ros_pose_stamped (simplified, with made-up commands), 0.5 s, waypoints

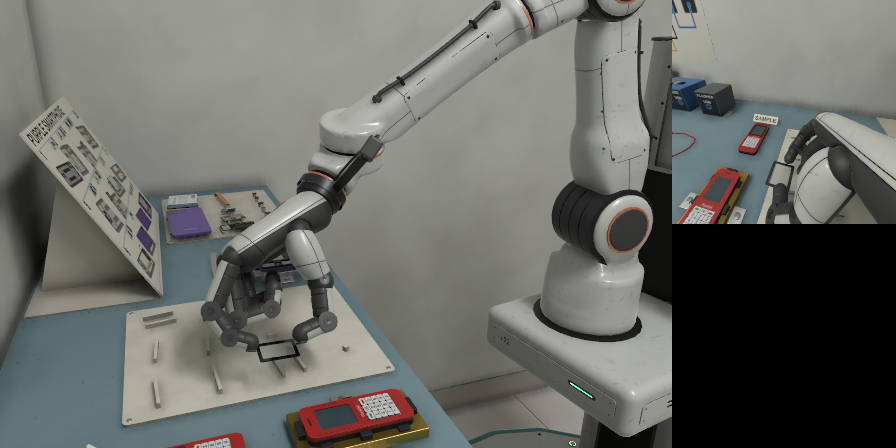R 636 43 42, 13 53 -84, 98 -21 2, 21, tips 24 37 155, 24 97 157, 9 62 97, -14 59 87, -30 57 78. Base. Camera 829 577 394, -43 -84 -34, -89 45 -1
pose: {position: {x: 0.6362, y: 0.0430, z: 0.0415}, orientation: {x: -0.743, y: -0.605, z: -0.228, w: 0.174}}
gripper: {position: 0.0209}
thumb: {thumb_x: 0.0237, thumb_y: 0.0371, thumb_z: 0.1547}
index: {index_x: 0.0237, index_y: 0.0966, index_z: 0.1569}
middle: {middle_x: 0.0092, middle_y: 0.0618, middle_z: 0.0974}
ring: {ring_x: -0.0140, ring_y: 0.0587, ring_z: 0.0866}
little: {little_x: -0.0300, little_y: 0.0566, little_z: 0.0785}
base: {forward: 0.0000, left: 0.0000, turn_left: 0.000}

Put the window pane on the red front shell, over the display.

pose: {position: {x: 0.6183, y: 0.1386, z: 0.0366}, orientation: {x: -0.724, y: -0.617, z: -0.242, w: 0.192}}
gripper: {position: 0.0181}
thumb: {thumb_x: 0.0236, thumb_y: 0.0389, thumb_z: 0.1542}
index: {index_x: 0.0242, index_y: 0.0952, index_z: 0.1568}
middle: {middle_x: 0.0092, middle_y: 0.0618, middle_z: 0.0982}
ring: {ring_x: -0.0141, ring_y: 0.0590, ring_z: 0.0863}
little: {little_x: -0.0301, little_y: 0.0566, little_z: 0.0789}
